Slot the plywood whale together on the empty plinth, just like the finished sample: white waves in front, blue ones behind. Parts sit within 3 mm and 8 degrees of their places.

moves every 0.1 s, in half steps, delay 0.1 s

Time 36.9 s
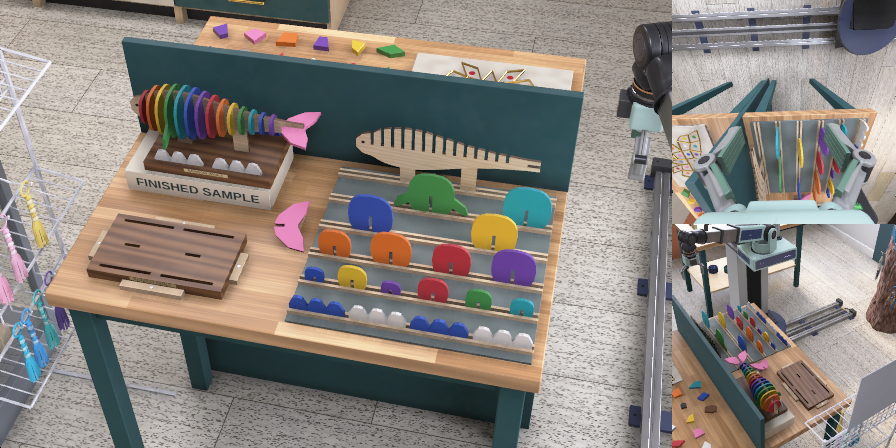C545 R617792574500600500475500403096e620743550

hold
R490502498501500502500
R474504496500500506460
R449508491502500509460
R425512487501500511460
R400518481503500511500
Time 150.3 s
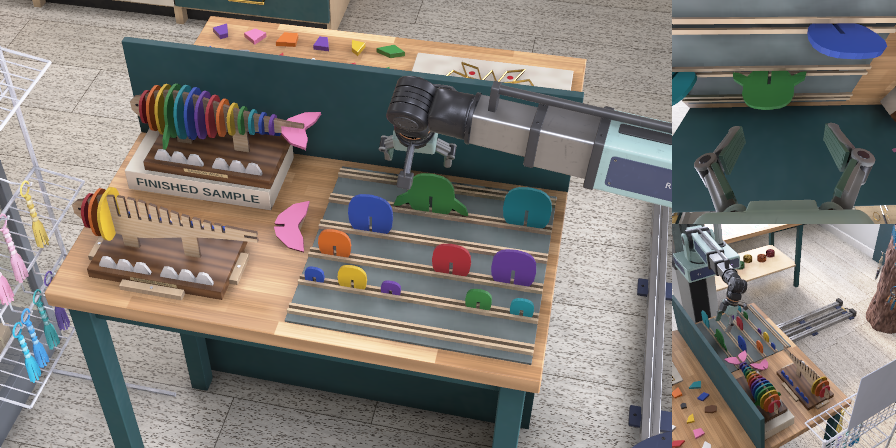C545 R528813601509589544402499521095e548764568

R512530501
R502520500
hold
R500504500
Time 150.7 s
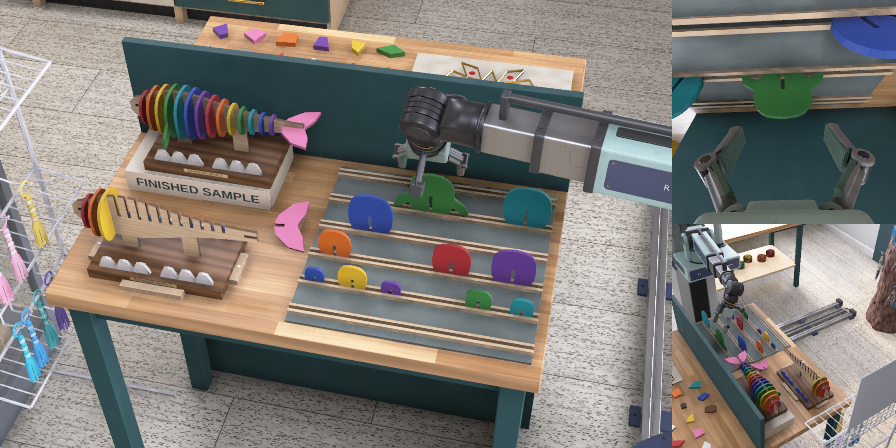C545 R534819602511589544403500525095e551769568

hold
hold
hold
R500516500
R500532500
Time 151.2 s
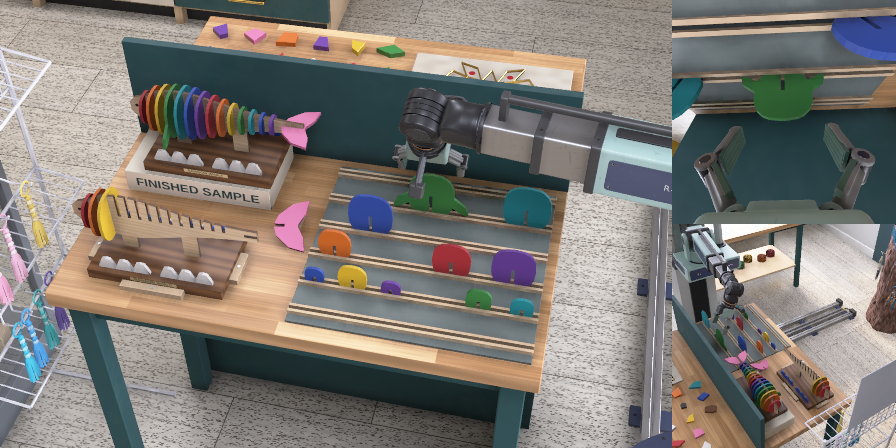C545 R534820602511589544403500525095e551769568

R500548500
R500554500
R500556500
R500556500
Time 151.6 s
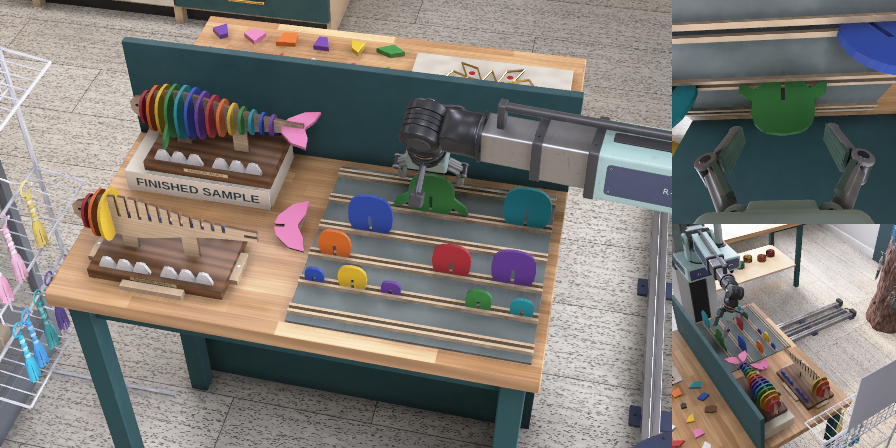C545 R534826602511589544403500525095e551774568

R500548500
R500536500
R500522500
hold
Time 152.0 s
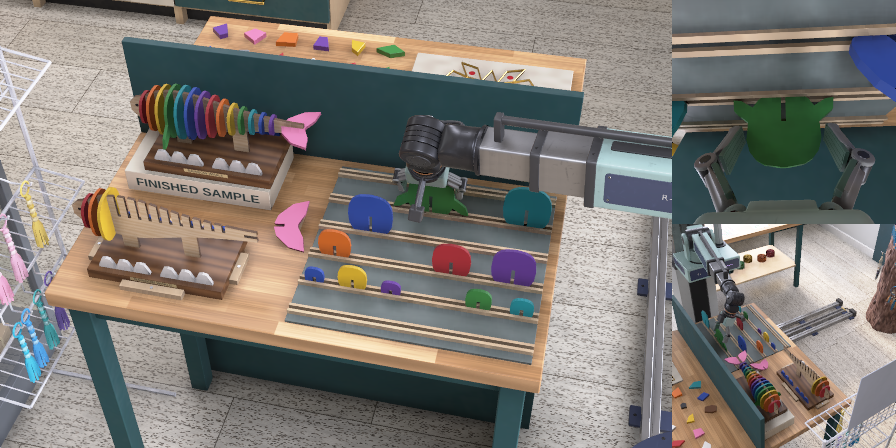C545 R534834602511589544403500525095e551781568

hold
R500500500500500500460
R500500500500500500460
R500500500500500500460
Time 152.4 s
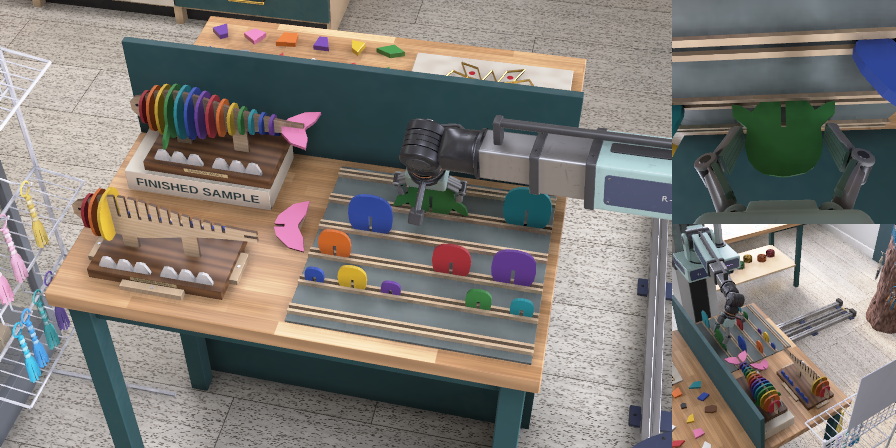C545 R534836602511589544403500525095e551782568

R500500500500500500460
R500500500500500500490
R500500500500500500490
R500500500500500500490
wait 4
R500484500
R498466500
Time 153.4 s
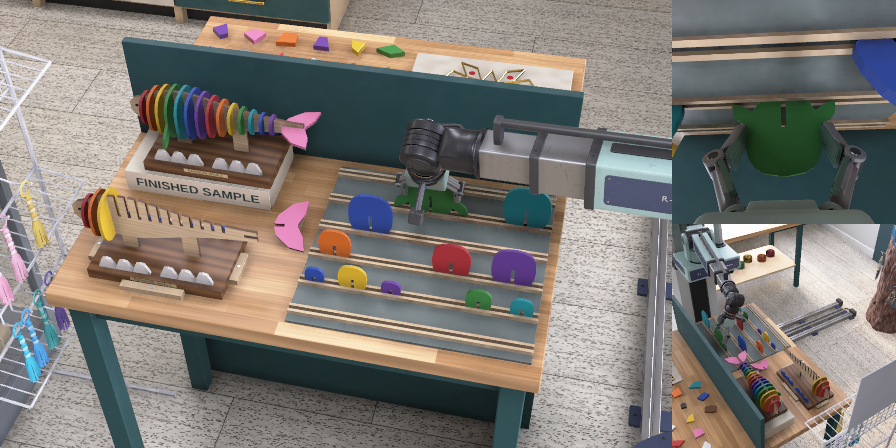C545 R534835602511589544403500525086e551782568

R484440498500490500500
R464424495500480500500
R432418491500468500500
R406424488500462500500
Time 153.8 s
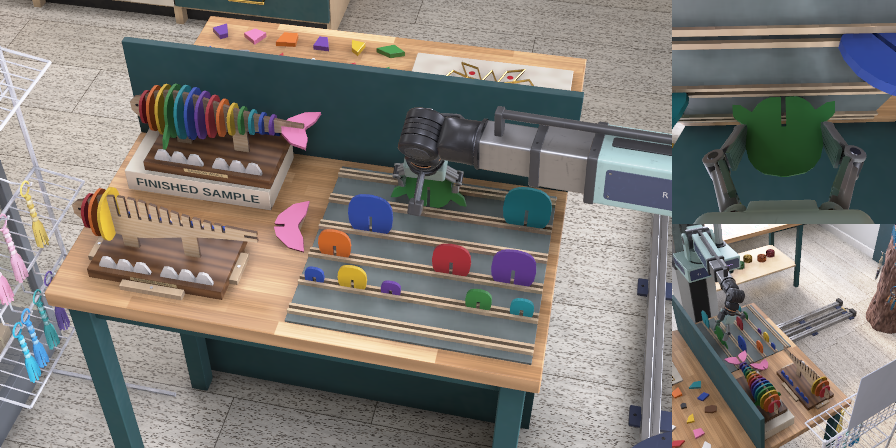C545 R532828602509589544402500521086e550776568

R386436485500460500500
R376448485500458500500
R370458483500458500500
R368466483500456500500
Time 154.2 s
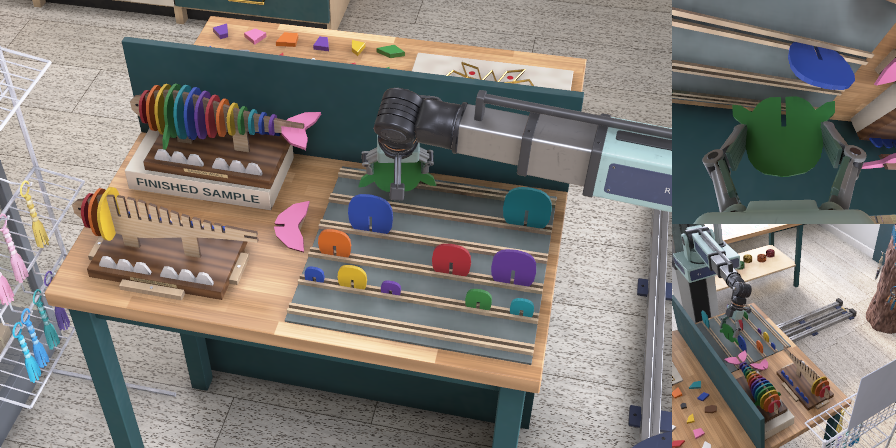C545 R518817600501589545400500502086e539766566

R366470483500458502500
R366472483500458502500
R364472482500458502500
R365474480500456500500
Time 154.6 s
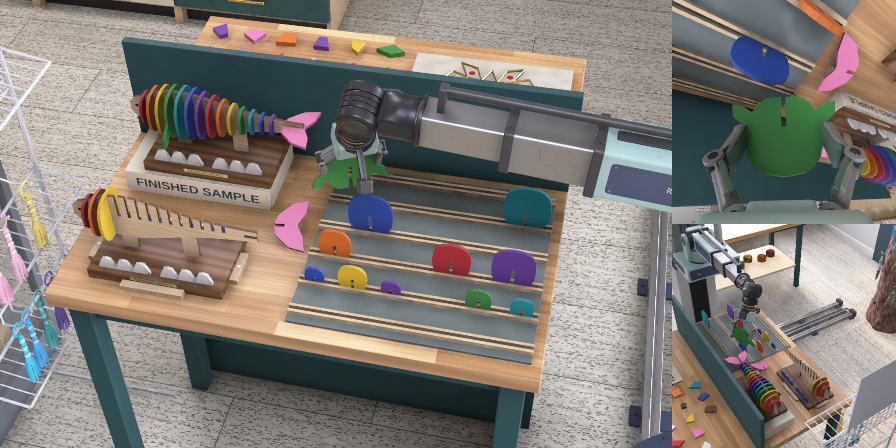C545 R494811597489589544403500475086e524761565

R364474482500456500500
R366474483500458500500
R366472483500458502500
R367472481500458502500
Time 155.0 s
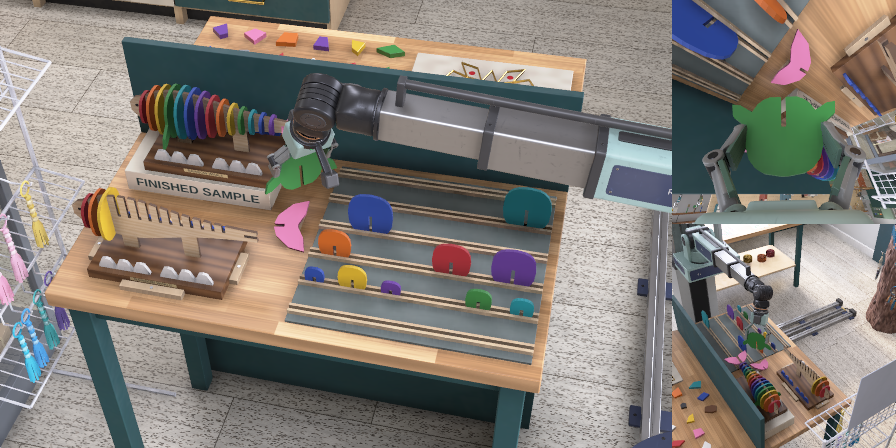C545 R471807594479589540412501452086e507758565

R367472481500458500500
R367472481500458500500
R364474482500458500500
R366474483500456500500
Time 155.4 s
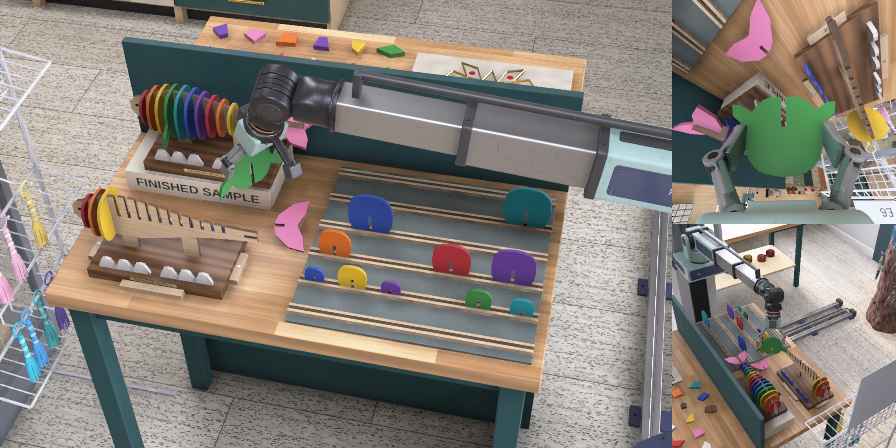C545 R449802591470589533426501433086e490753566

R367474481500456500500
R367472481500456500500
R367472481500458502500
R367472481498458501500
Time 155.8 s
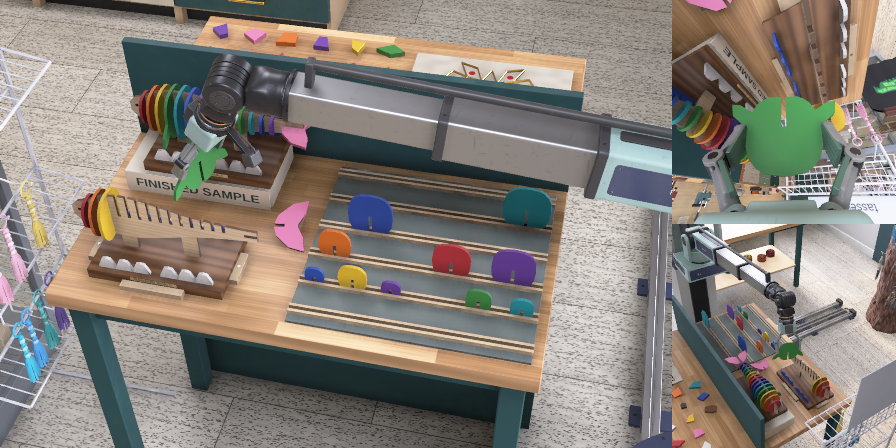C545 R427798588463590525445501416086e472749568

R365474480498460501500
R369478481500464500500
R380492484500472500500
R398508487500480500500
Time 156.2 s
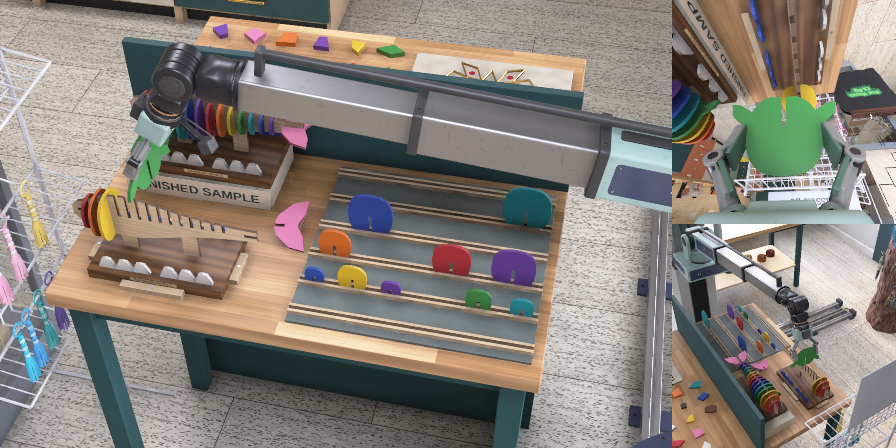C545 R405793585459590515466500406086e453745571

R432524491500488500500
R464532495
R488528497
R498518500
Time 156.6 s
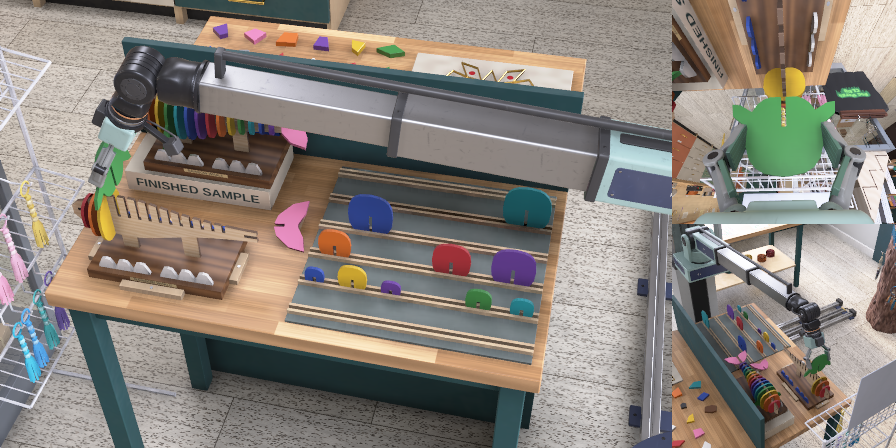C545 R391796583458590512474500403086e440747571

R500510500
hold
hold
hold
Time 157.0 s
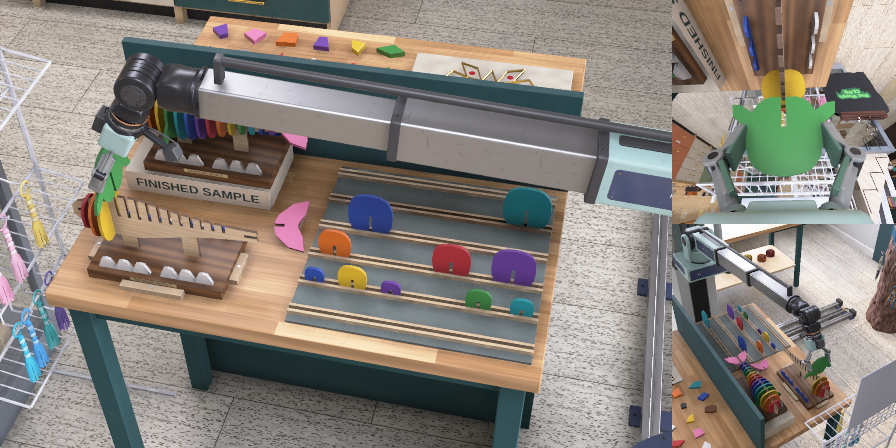C545 R391798583457590512475500403086e440749571

R500506500500500502500
R498512500
R498526500
R498536501
R500548500
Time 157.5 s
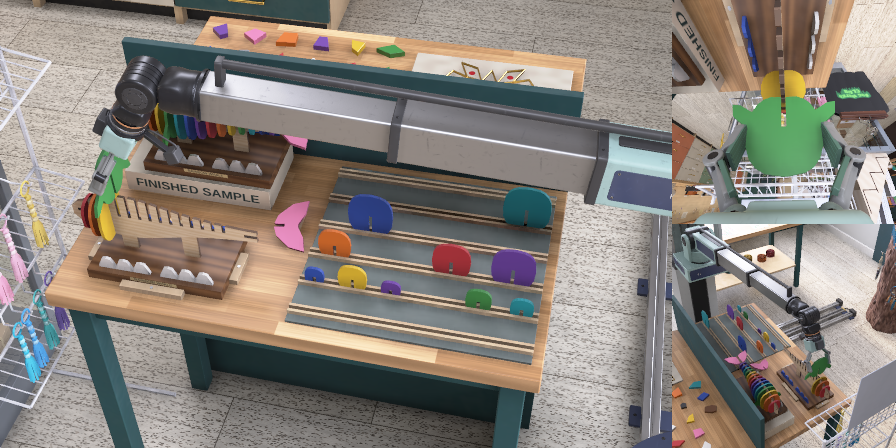C545 R391800583457589511475500403086e440751571

R502556500
R502558500
R502554500
R502542500
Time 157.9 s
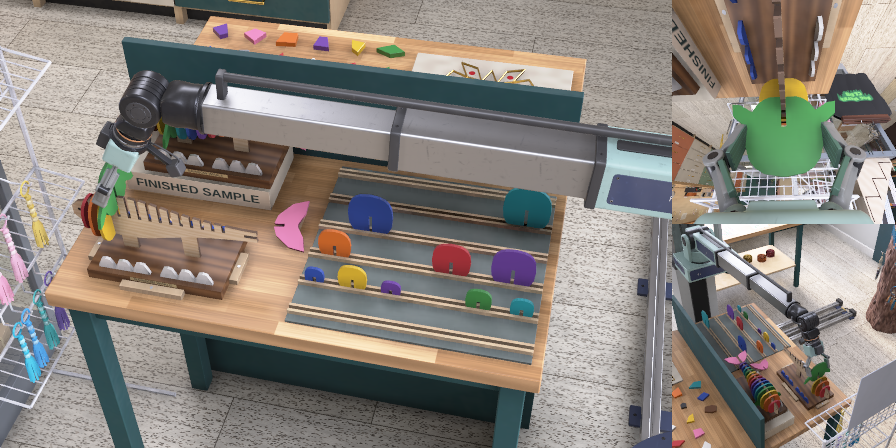C545 R391808583456589511475500403086e440758571

R500530500
R496518501
R491512502
R498508501
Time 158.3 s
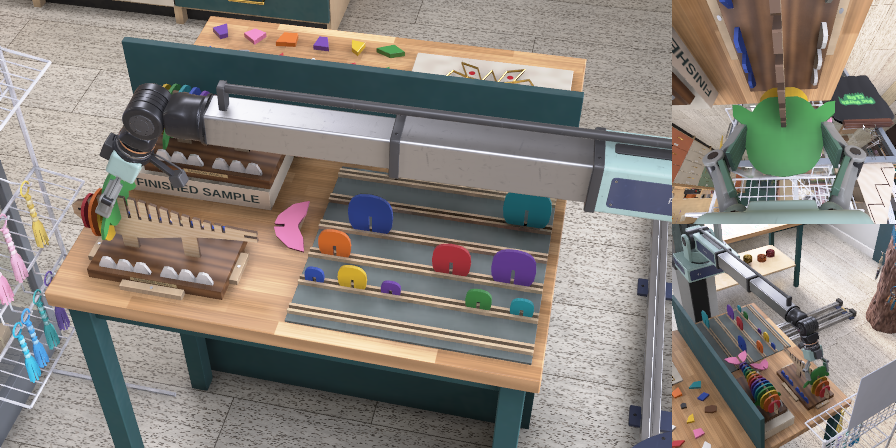C545 R391813583457589511475500403086e440763572

R504510499
hold
hold
hold
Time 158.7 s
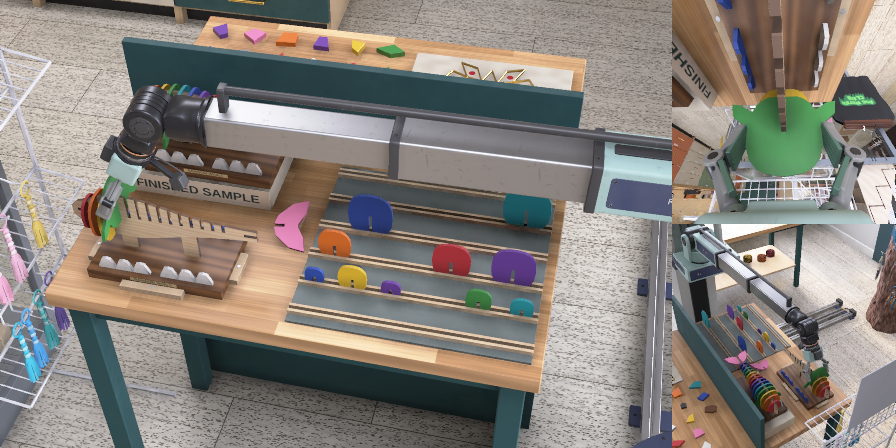C545 R391814583456589511475500403086e441764571

R502516499
R500530500
R498544500
R498550500
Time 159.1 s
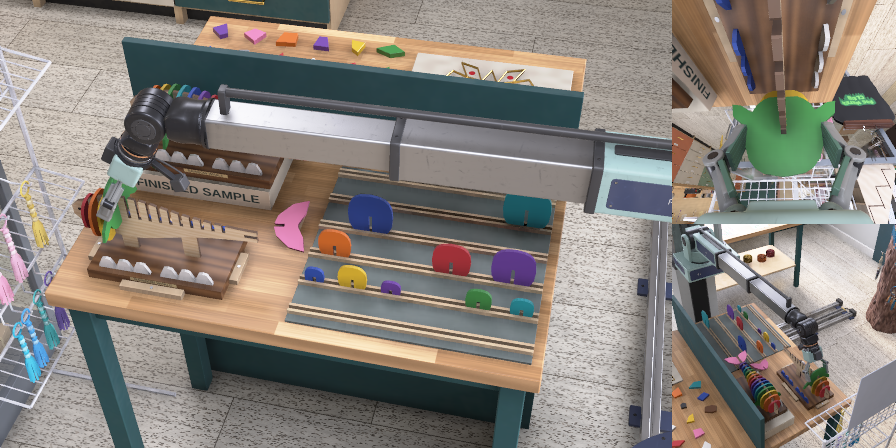C545 R391816583456589512475500403086e441766571

R500546500
R500540500
R500530500
R500520500
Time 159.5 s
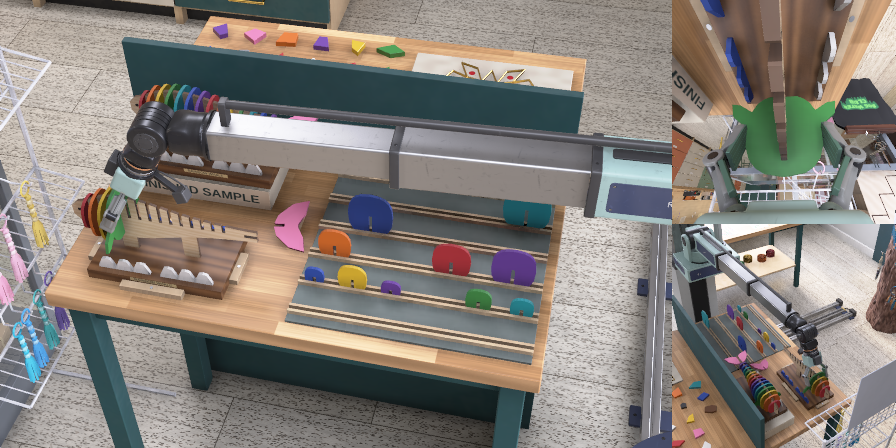C545 R391823583456589511475500403086e440772571

hold
hold
R500500500500500500500
hold
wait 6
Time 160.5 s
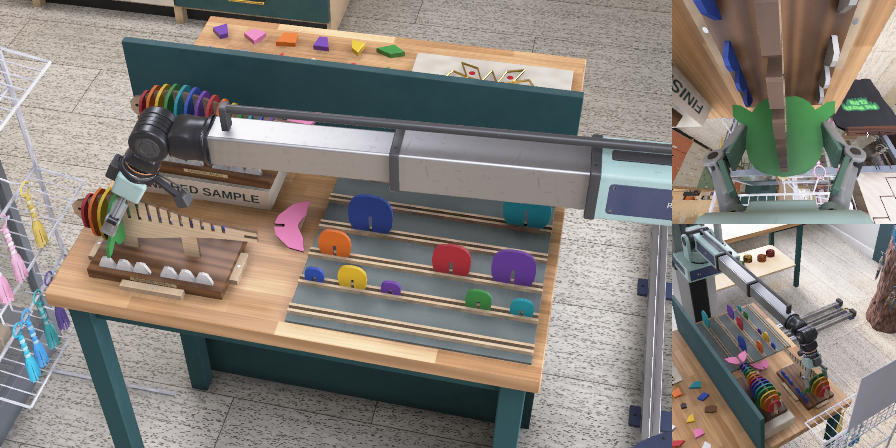C545 R391825583456589512475500403086e441774571

R500500500500500500510
hold
hold
hold
hold
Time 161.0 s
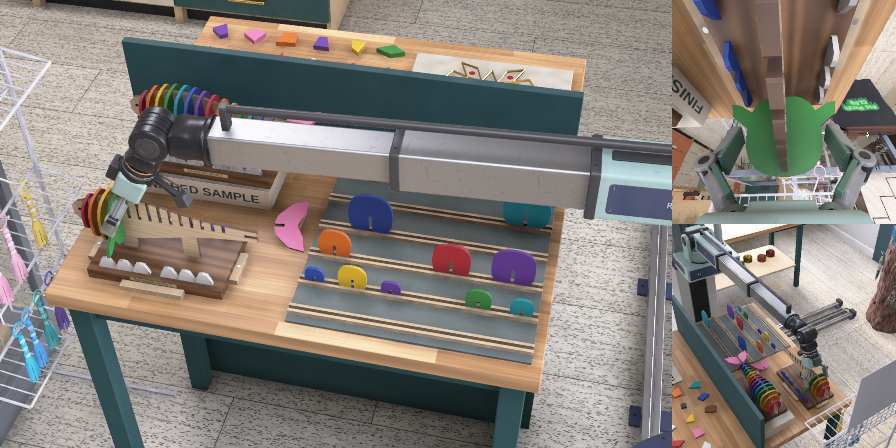C545 R391825583456589512475500403096e441774571

hold
R500488500
R500472500
R502442500500506500500
R511420505500514500500
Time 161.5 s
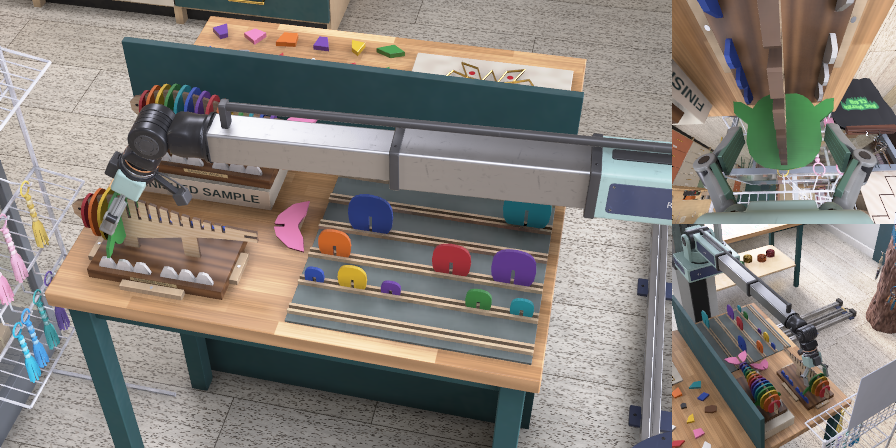C545 R391823583456589512475500403096e441772571

R543416517500520500500
R579428530500522500500
R611454541500524500500
R626476547500524500500
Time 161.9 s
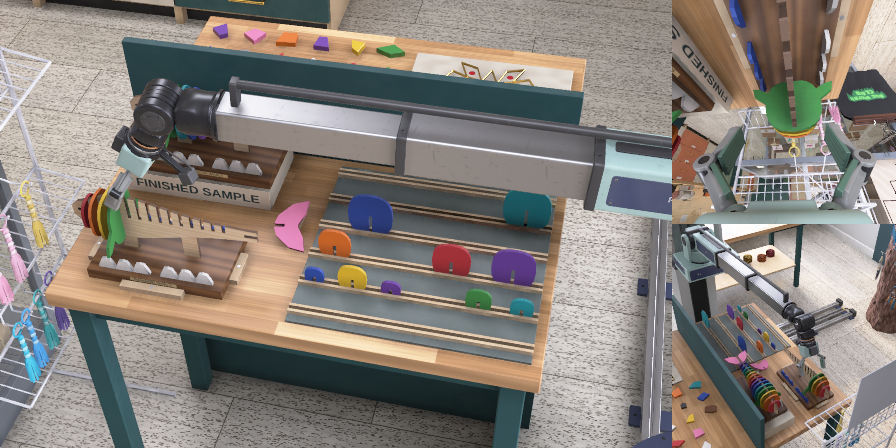C545 R399810586458589516464500407096e445761571

R632494548500524500500
R632502548500522498500
R634506550500522498500
R632506550500522498500
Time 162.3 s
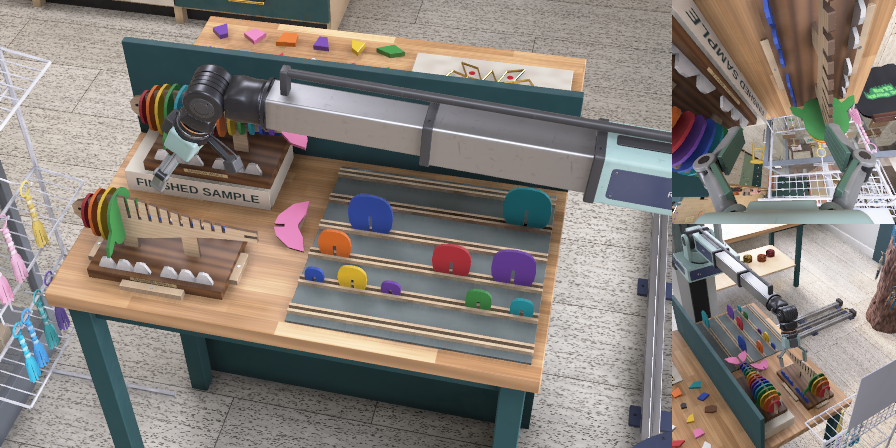C545 R418808593460589521454500411096e465759575

R619506543500522500500
R600504536500522500500
R564504524500516500500
hold
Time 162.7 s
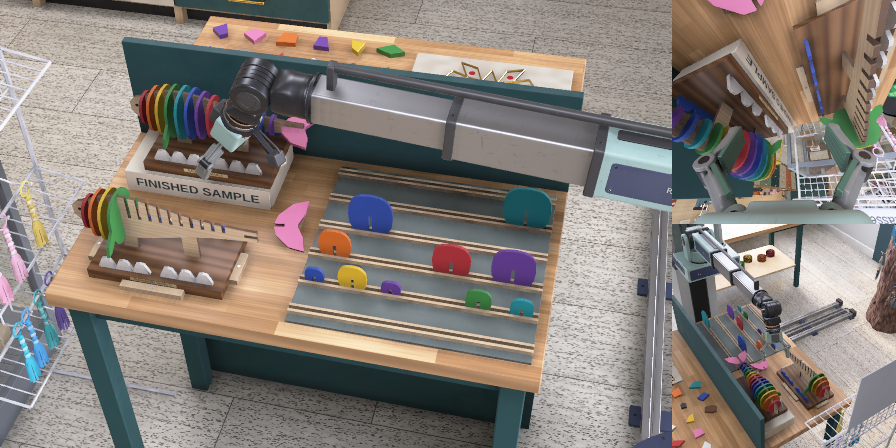C545 R438809600463589526443500418096e483759578

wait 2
R500500500
hold
B500503500
B500511500
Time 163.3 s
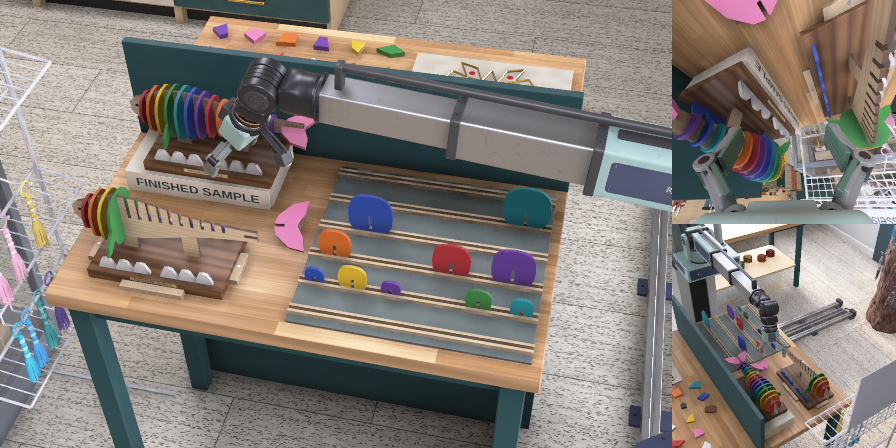C545 R442809602464589527440500420096e486760579

B500524500
B500537500
B500549500
B500557500
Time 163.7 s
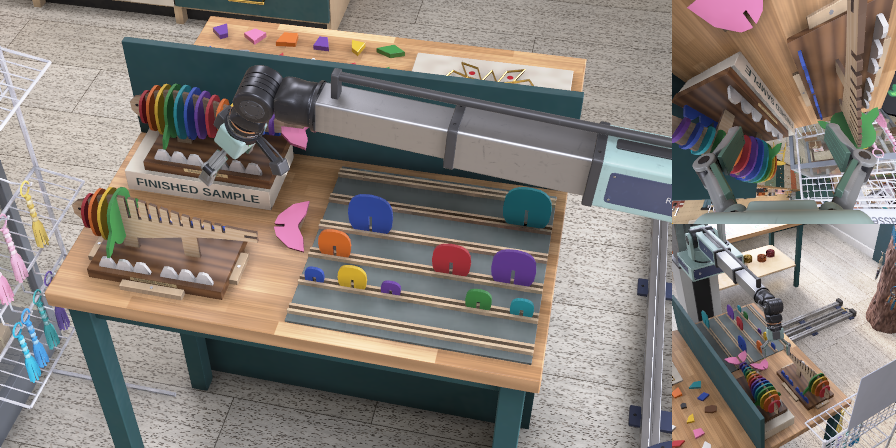C545 R440809594464589527440500420096e484760571

B500564500
B500567500
B500568499
B499567499
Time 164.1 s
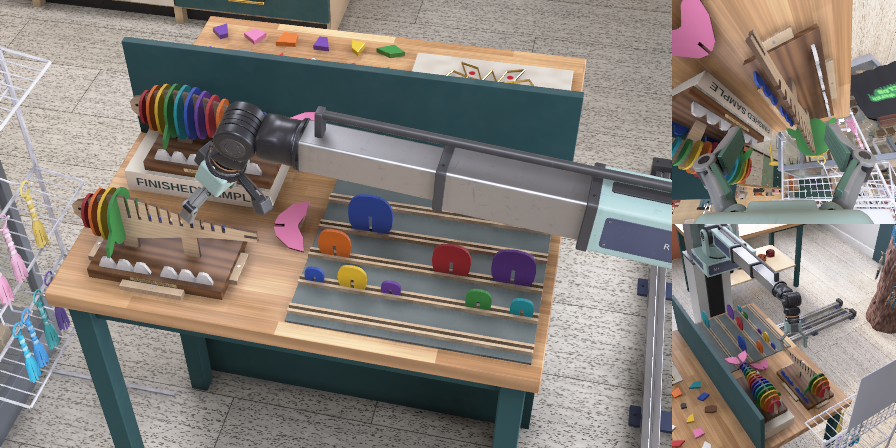C545 R433809569464589527440500420096e478760547

B499563500
B500556500
B500546500
B500535500
